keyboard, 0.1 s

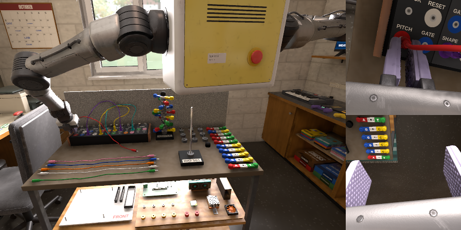R 446 57 1024, 0 100 0, 97 0 25, 94. L -570 431 914, -8 87 49, 99 0 17, 10. Camera 528, 0 36 93, 100 1 0

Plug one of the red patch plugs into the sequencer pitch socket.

L> f3 x10
